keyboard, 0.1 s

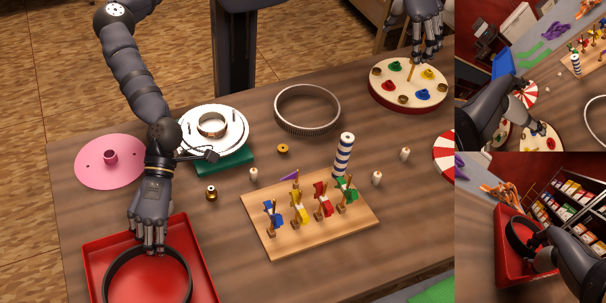R -153 807 452, -7 92 -38, -14 -38 -91, 16, tips 15 31 125, 24 62 125, 6 63 126, -10 41 65, -21 39 58. L 363 585 807, 0 100 0, -36 0 93, 96, tips 15 12 123, 21 -106 124, 4 -106 125, -13 -107 122, -28 -104 102. Base. Camera 833, -1 76 65, 100 2 0

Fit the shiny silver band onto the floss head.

R> r2 z5 thumb 0 -2 0 index 0 1 0 middle 0 1 0 ring 0 -1 0
